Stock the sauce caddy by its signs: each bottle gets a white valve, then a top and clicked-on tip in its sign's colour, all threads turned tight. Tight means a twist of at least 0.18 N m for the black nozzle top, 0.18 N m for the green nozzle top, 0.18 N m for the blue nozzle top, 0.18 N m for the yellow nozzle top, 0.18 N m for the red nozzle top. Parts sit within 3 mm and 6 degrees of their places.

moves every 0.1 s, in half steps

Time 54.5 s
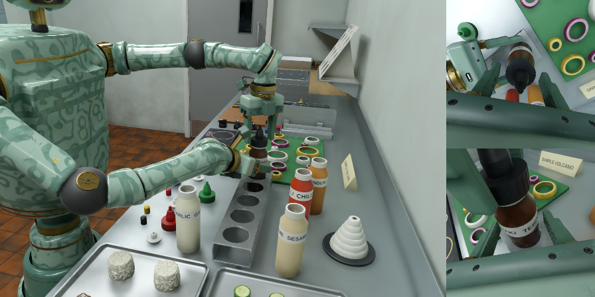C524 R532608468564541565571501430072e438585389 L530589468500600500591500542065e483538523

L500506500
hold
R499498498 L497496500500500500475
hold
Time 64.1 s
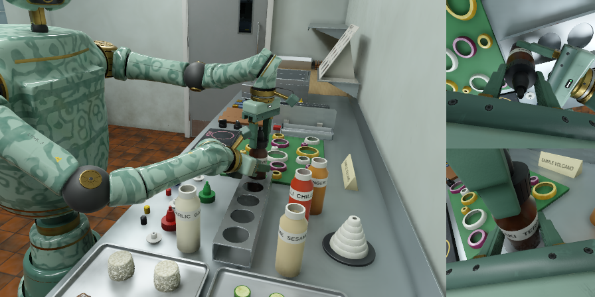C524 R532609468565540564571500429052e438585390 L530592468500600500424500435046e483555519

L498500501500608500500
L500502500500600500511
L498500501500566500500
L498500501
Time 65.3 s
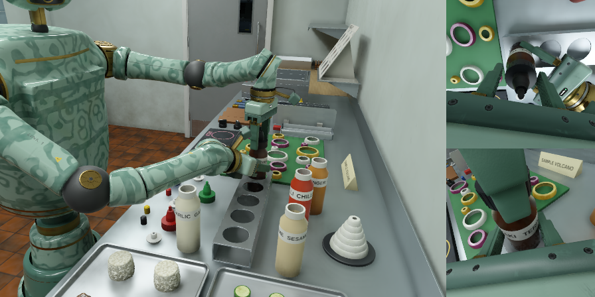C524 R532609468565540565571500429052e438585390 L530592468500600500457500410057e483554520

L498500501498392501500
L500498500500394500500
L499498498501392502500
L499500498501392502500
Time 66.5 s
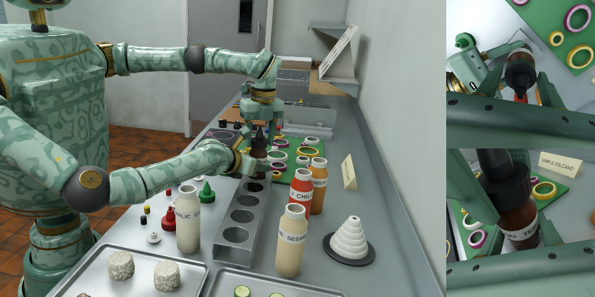C524 R532609468565540565571500429052e438585390 L530592468500600500594500535057e484541523

L498500501500392500500
L500498500500392500500e499472498
L500500500500392500500
L500498500500394500500
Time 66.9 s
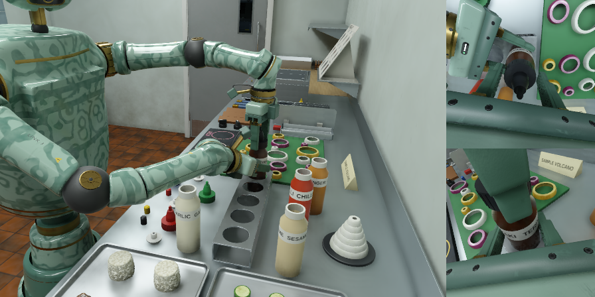C524 R532609468565540565571500429052e438586390 L530592468500600500541499591057e483536523

L497498500498392501500
L498498501500392500500
L498500501500392500500
L500500500500400500500
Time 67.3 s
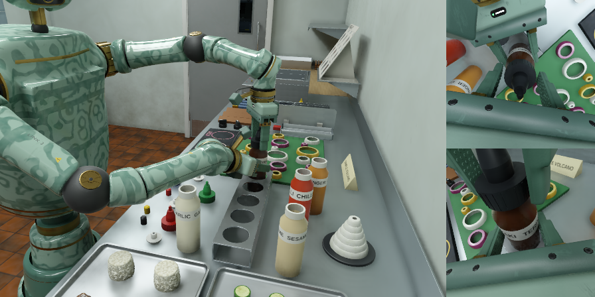C524 R532609468565540565571500429052e438586390 L530592468500600500464500593057e483532522

L500500500500436500500
L500498500500476500500
hold
L498500501500500500483
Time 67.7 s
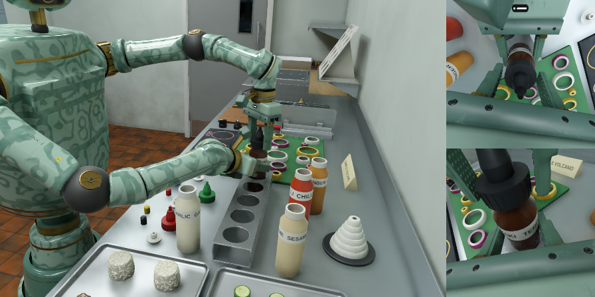C524 R532609468565540565571500429052e438586390 L530592468500600500447500585057e483531522

hold
hold
hold
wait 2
L500500500500544500500
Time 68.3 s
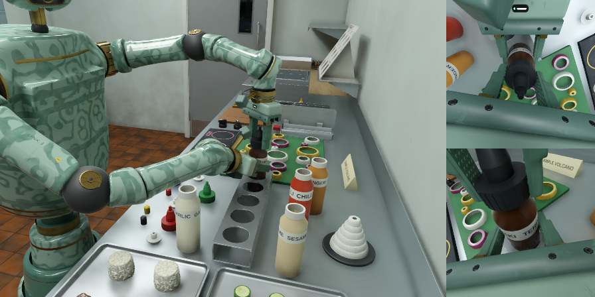C524 R532609468565540565571500429052e438586390 L530592468500600500449500586046e483531522

L500500500500588500500e501510502
L498500501500608500500
L498500501500608500500
L498500501500608500500
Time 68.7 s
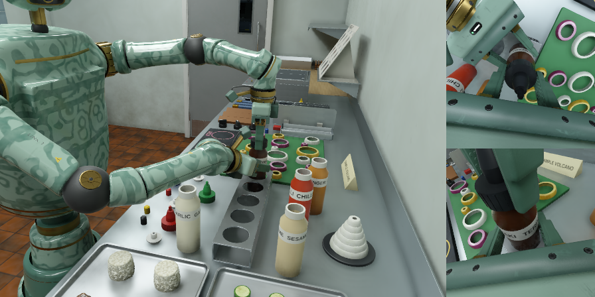C524 R532609468565540565571500429052e438585390 L530592468500600500524500597046e483534523

L500500500500606500500
L500500500500606500500
L498500501500608500500
L498500501500606500500
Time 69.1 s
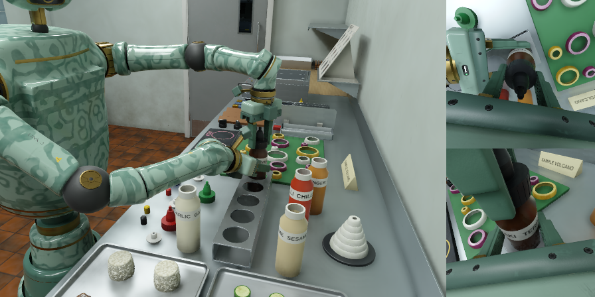C524 R532609468565541565571500429052e438585390 L530592468500600500585500552046e484539523

L498500501500606500500
L500500500500608500500
L500498500500608500500
L498498501500606500500
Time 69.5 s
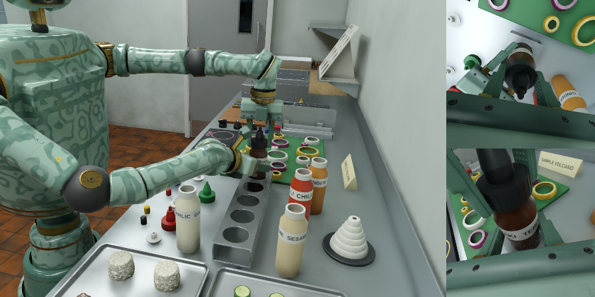C524 R533609468565541565571500429052e438585390 L530592468500600500597500477046e484544523

L498498501500606500500
L498498501500608500500
L498498501500608500500
L498498501500606500500
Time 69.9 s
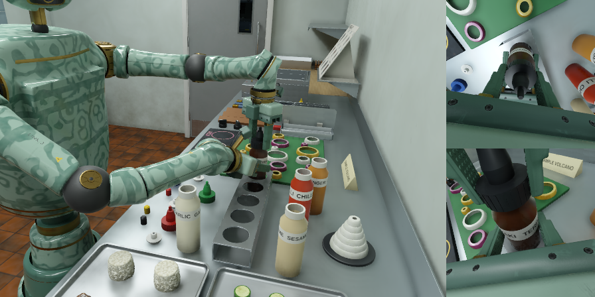C524 R533609468565541565571500429052e438585390 L530592468500600500552500415046e483548522

L498498501500606500500
L498498501500606500500
L498498501500606500500
L498498501500606500500
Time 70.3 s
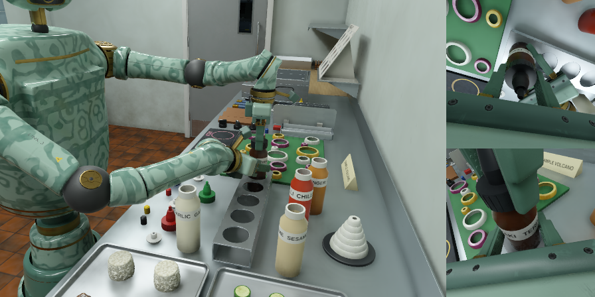C524 R533609468565541565571500429052e438585390 L530592468500600500477500403046e483553521

L498498501500600500511
L498498501500564500500
hold
L499500498
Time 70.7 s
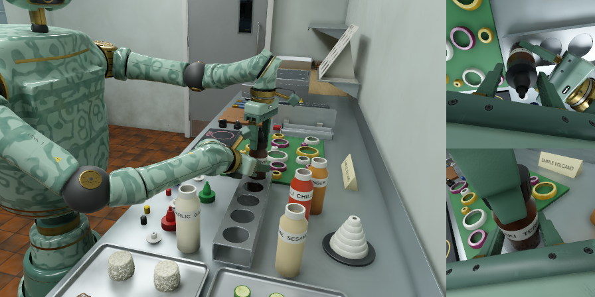C524 R532609468565540565571500429052e438585390 L530592468500600500442500418057e483555520

L499500498500494500500
L499500498500464500500
L500500500500432500500
L500500500500416500500
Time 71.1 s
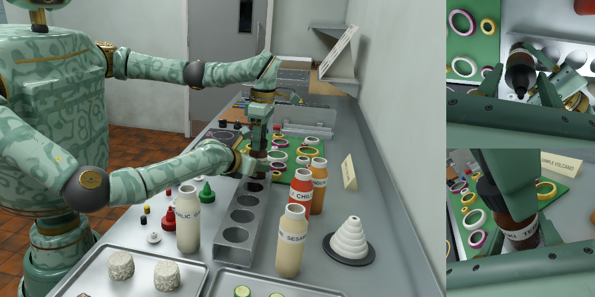C524 R532609468565540565571500429052e438586390 L530592468500600500472500404057e483554520

L498500501500412500500
L498498501500414500500
L500498500500414500500
L499500498501414502500e501476504
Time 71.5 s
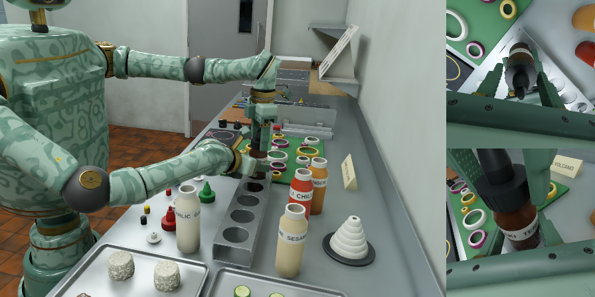C524 R532609468565540565571500429052e438585390 L530593468500600500534500406057e483551522

L500498500501418502500
L500498500500448500500
L498500501500482500500
L498500501
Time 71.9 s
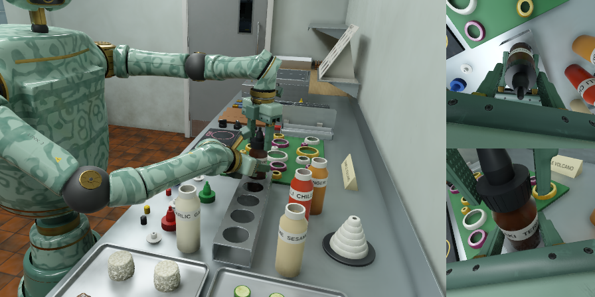C524 R532609468565540565571500429052e438586390 L530593468500600500561500421057e484548522

L500498500500500500483
L500498500
hold
hold
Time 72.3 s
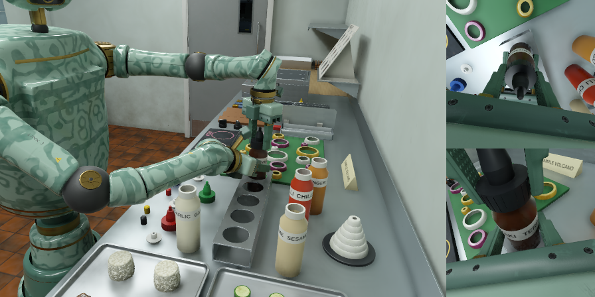C524 R532609468565540565571500429052e438586390 L530592468500600500562500421046e484547522

L498500501500506500500
L498500501500538500500
L500500500500574500500
L500498500500590500500
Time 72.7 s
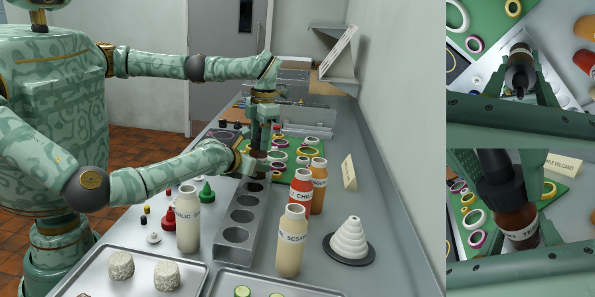C524 R533609468565541564570500429053e438586390 L530592468500600501531501405046e483549522

L498498501499594498500
L498498501499596498500
L498498501500598500504
L497500500500598500500
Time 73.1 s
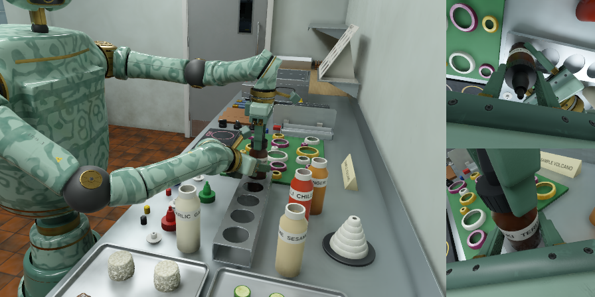C524 R533609468565541564570500428053e438586391 L530592468500600500463500407047e483553520

L498500501500590500500
L498500501498556501500
L498500501498520501500
hold
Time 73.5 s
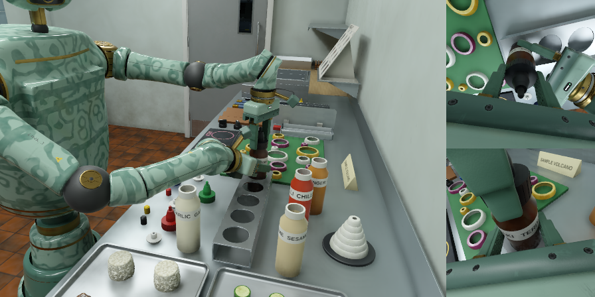C524 R533609468565541564570500429053e438586391 L530592468500600500435500424046e483555520

hold
R497498500500498500519 L500500500500502500514
hold
hold
hold
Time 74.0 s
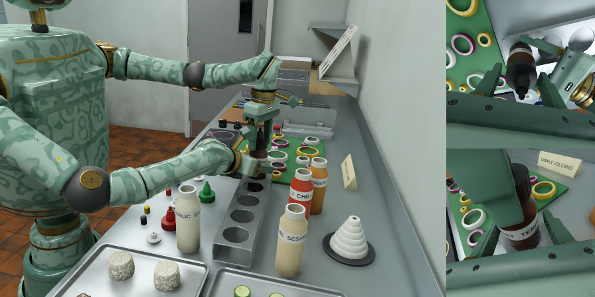C524 R533609468565541564570500429072e438585390 L530593468500600500435500424060e483555520

R490488493 L497484500
R475472477 L498460501
R459456456 L497430500
R445446439 L497408500500502500500
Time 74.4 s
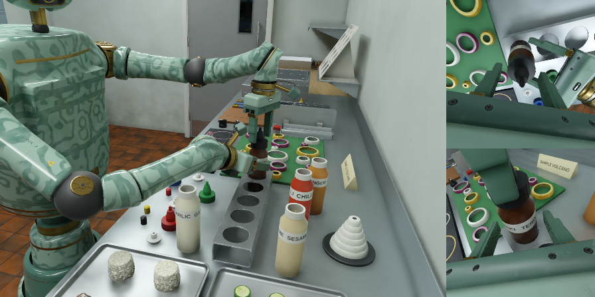C524 R528604463565541564570500429072e436586383 L530585468500600500435500424060e483550519

R441444427 L487412493
R442446418 L467434480500502500500
R443450413e452472408 L444472470500502500475
R444450410 L427512460500502500500
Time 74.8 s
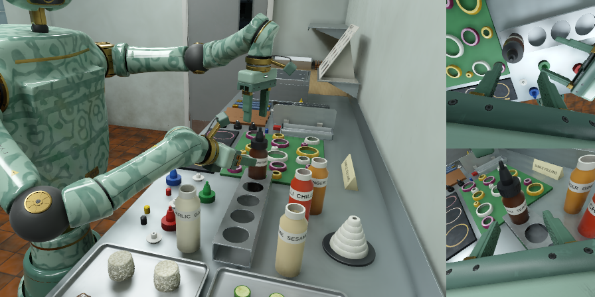C524 R516593446565541564570500429072e427582364 L524571464500600500433500425059e483540519

R445450411 L418540455500502500500
R445450411 L414550453
R446450413 L414548453500502503500
R446450413 L414548453500502503500
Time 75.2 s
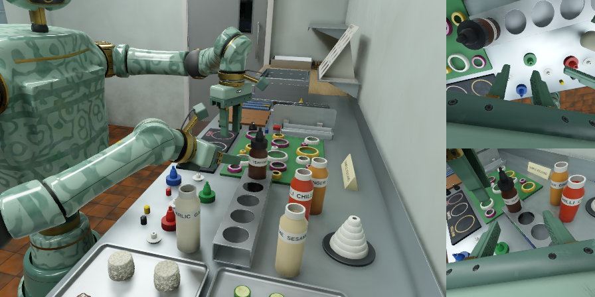C524 R505582427565541564570500429072e414575348 L507580454500600500432500426035e483546520

R445450411 L414548453
R446450413 L414548453500502500500
R445450411 L414548453
R445450411 L415548454498502501500
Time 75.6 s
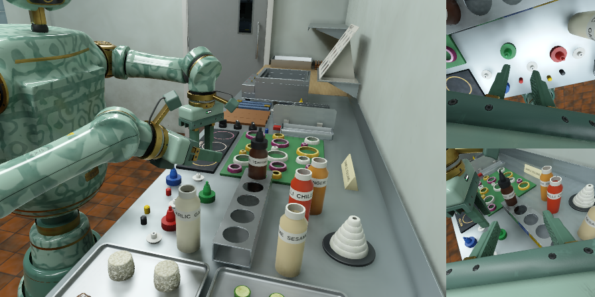C524 R493572409565541564570500429072e398566336 L489591444501600501431501427035e483552514

R450454422 L416546453498502501500
R463462438500498500500 L415546452
R475476461 L415546452498502501500
R489490483 L415548454498502501500e477540444
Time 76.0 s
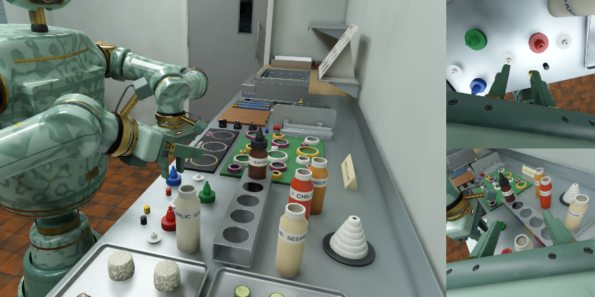C524 R485564395565541564571500429072e386560331 L471601434500600500431500428035e480558504

R498496497 L419550456500502500500
R500498500 L423552458500502500500
L440552468
L465550481
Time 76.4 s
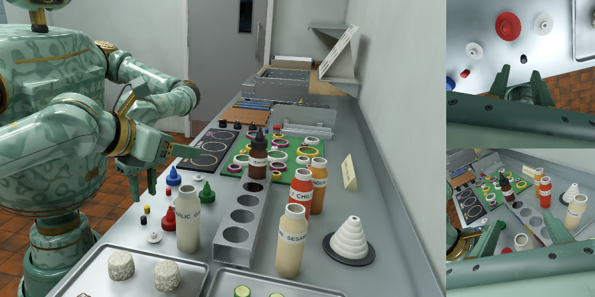C524 R485564395565541565571500429072e385560331 L456612425500600501430501429035e474566494

L488536494
L497516500
hold
hold
hold
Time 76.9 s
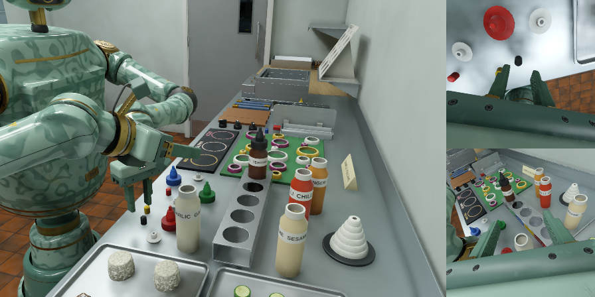C524 R485564395565541565571500429072e385560331 L454617424500600500430500429035e473569493

hold
L504522502
L510544503
L510552503
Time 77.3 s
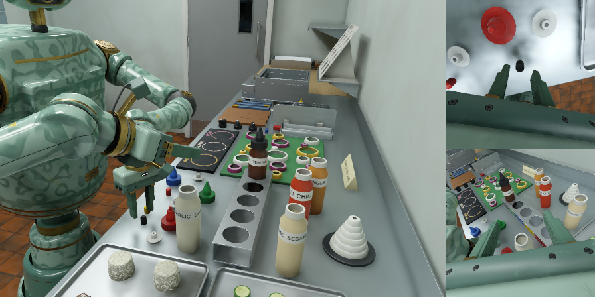C524 R485564395565541565571500429072e385560331 L456623425500600500430500429035e472573494

L504542502
L500526500e489526506
hold
hold
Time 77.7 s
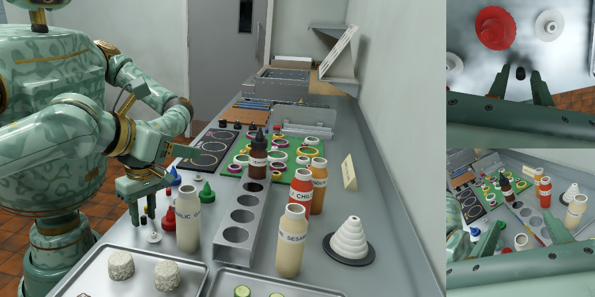C524 R485564395565541565571500429072e385560331 L456628425500600500429500429035e470578495

L500498500500500500471
hold
hold
hold
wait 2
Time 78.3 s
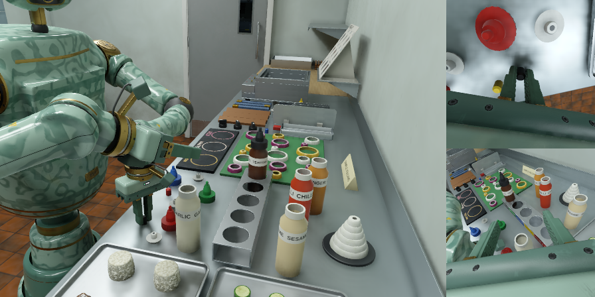C524 R485564395565541565571500429072e385560331 L456628424500600500429500429014e470578495

L498472501500494500500
L501440502500488500500
L508412507500478500500
L518400514500470500500
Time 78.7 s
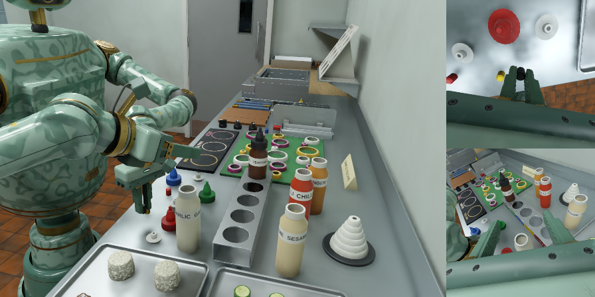C524 R485564395565541565571500429072e385560331 L457617425500600500436500423014e473569495

L533406520501466502500
L545416526501462502500
L554432531501460502500
L560446535500462500500
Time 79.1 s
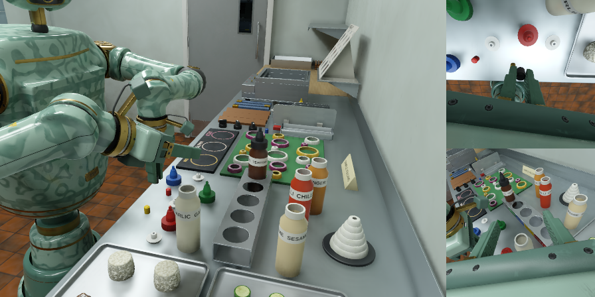C524 R485564395565540565571500429072e385560331 L465599430500600500459500409014e479553500

L566460537500462500500
L570468539502462499500
L573470542503460500500
L573472542501460502500e508480544
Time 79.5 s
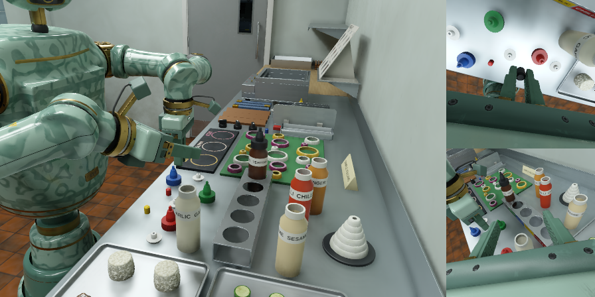C524 R485564395565541565571500429072e385560331 L480592438500600500487500401014e482546510

L574474541500462500500
L573474540502462499500
L572472541502460499500
L573472542500460500500
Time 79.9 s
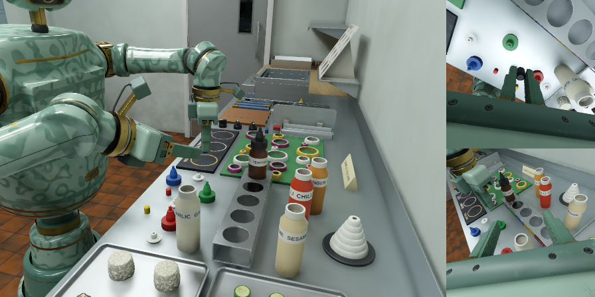C524 R485564395565541565571500429072e385560331 L495586447499600500515500401014e483541517

L573474542500462500500
L573474542502462499500
L572474541502462499500
L572472541500460497500
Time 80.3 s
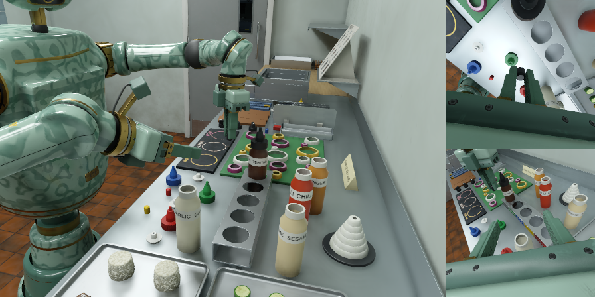C524 R485564395565541565571500429072e385560331 L511580456499600500543500410014e483537522

L572474541499462498500
L572474541500462500500
L562476535502466499500
L549480528502474499500
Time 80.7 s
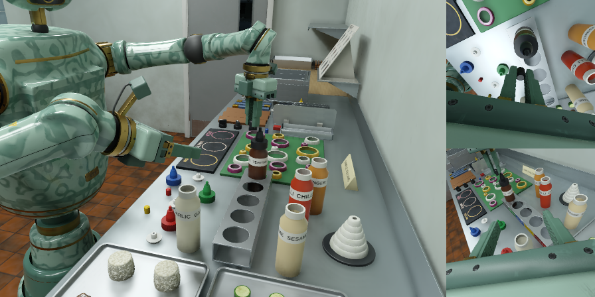C524 R485564395565541565571500429072e385560331 L525575465499600500566500425014e483533521

L528488517502486499500
hold
L500500500
L499500498499500498500
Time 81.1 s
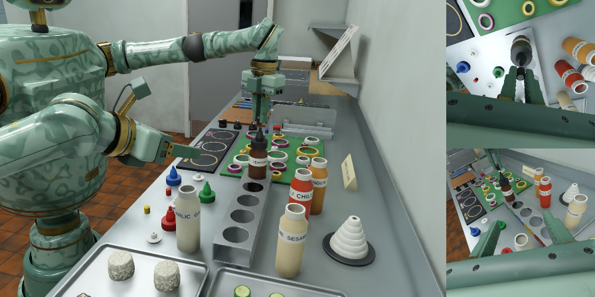C524 R485564395565541565571500429072e385560331 L529574467500600500570500429014e483532520

hold
hold
L504502505
L506506508501500502500
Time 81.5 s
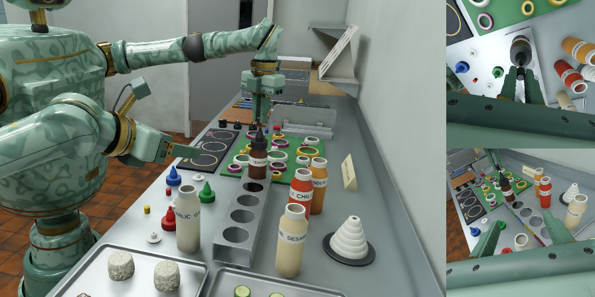C524 R485564395565541565571500429072e385560331 L529574467500600500570500429014e483532521

L505514506
L502520503
L500524500
L498524501
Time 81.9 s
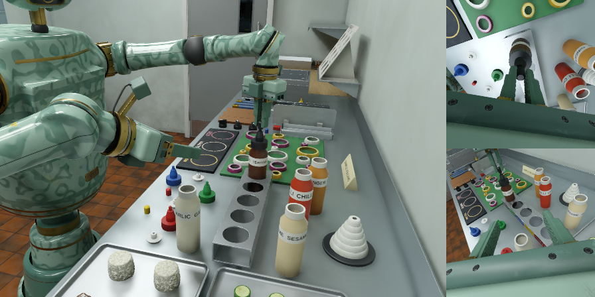C524 R485564395565541565571500429072e385560331 L530578468499600500571501429014e483535521

L498524501
L498522501
L499522498
L500520500
